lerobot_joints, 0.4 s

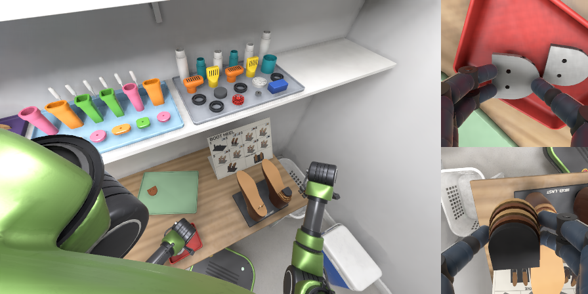R joints -4 3 114 152 88 40, 509 -242 1102, 0 0 -100, -74 68 0, 46, tips 0 -32 145, 12 31 146, -12 32 146. L joints -14 -42 108 -9 -94 4, 140 248 869, 25 11 -96, -94 27 -21, 35, tips 0 26 145, 12 -26 147, -12 -26 147. Torso joints 832. Base. Head 22 54. Camera 98 27 1828, 54 22 -81, 37 -93 0
{"right_j1.pos": -4.2, "right_j2.pos": 2.8, "right_j3.pos": 114.5, "right_j4.pos": 151.9, "right_j5.pos": 87.7, "right_j6.pos": 40.3, "right_grip.pos": 37, "right_thumb_x.pos": 0.0, "right_thumb_y.pos": -31.6, "right_thumb_z.pos": 144.9, "right_index_x.pos": 11.5, "right_index_y.pos": 31.5, "right_index_z.pos": 146.3, "right_middle_x.pos": -11.5, "right_middle_y.pos": 32.0, "right_middle_z.pos": 146.1, "left_j1.pos": -13.7, "left_j2.pos": -42.3, "left_j3.pos": 108.5, "left_j4.pos": -9.0, "left_j5.pos": -94.1, "left_j6.pos": 3.8, "left_grip.pos": 28, "left_thumb_x.pos": 0.0, "left_thumb_y.pos": 26.2, "left_thumb_z.pos": 145.2, "left_index_x.pos": 11.5, "left_index_y.pos": -26.0, "left_index_z.pos": 146.8, "left_middle_x.pos": -11.5, "left_middle_y.pos": -25.7, "left_middle_z.pos": 147.0, "t1.pos": 832.3, "forward.pos": 0.0, "left.pos": 0.0, "turn_left.pos": 0.0, "pan.pos": 21.8, "tilt.pos": 54.3}

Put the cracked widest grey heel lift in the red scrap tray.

{"right_j1.pos": -4.2, "right_j2.pos": 2.8, "right_j3.pos": 114.5, "right_j4.pos": 151.9, "right_j5.pos": 87.7, "right_j6.pos": 40.3, "right_grip.pos": 25, "right_thumb_x.pos": 0.0, "right_thumb_y.pos": -15.8, "right_thumb_z.pos": 140.9, "right_index_x.pos": 11.5, "right_index_y.pos": 19.2, "right_index_z.pos": 143.9, "right_middle_x.pos": -11.5, "right_middle_y.pos": 18.1, "right_middle_z.pos": 143.2, "left_j1.pos": -13.8, "left_j2.pos": -41.4, "left_j3.pos": 105.8, "left_j4.pos": -9.0, "left_j5.pos": -92.3, "left_j6.pos": 4.3, "left_grip.pos": 16, "left_thumb_x.pos": 0.0, "left_thumb_y.pos": 7.9, "left_thumb_z.pos": 138.9, "left_index_x.pos": 11.5, "left_index_y.pos": -11.3, "left_index_z.pos": 142.0, "left_middle_x.pos": -11.5, "left_middle_y.pos": -11.0, "left_middle_z.pos": 141.9, "t1.pos": 832.4, "forward.pos": 0.0, "left.pos": -0.3, "turn_left.pos": 0.0, "pan.pos": 21.6, "tilt.pos": 54.3}
